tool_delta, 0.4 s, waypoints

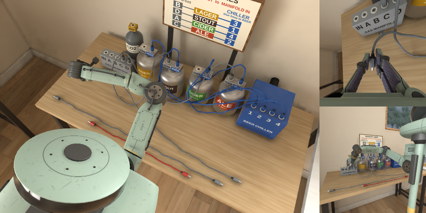R -334 1026 831, 7 81 58, 76 34 -56, 15. Base. Camera 1950, 1 85 52, 100 -1 0

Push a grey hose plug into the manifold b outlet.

R578498535515554468485 B500500500
